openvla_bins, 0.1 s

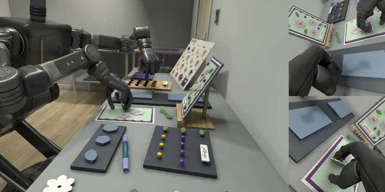R -101 39 823, -1 95 32, 99 -4 15, 34, tips 15 23 124, 23 71 125, 7 72 125, -10 41 62, -21 40 57. L 12 -85 969, -2 95 32, -42 -30 86, 0, tips 21 -44 80, 17 -48 124, 7 -44 74, -10 -40 66, -22 -39 60. Base. Camera 325, 3 -95 -32

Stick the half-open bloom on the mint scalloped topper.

127 128 128 128 127 130 95 128 128 128 128 128 128 128 126 128 128 128 129 128 128 128 128 128 128 128 128 128 0 128 128 128 128 128 128 128 128 128 128 128 128 128 128 128 128 128 128
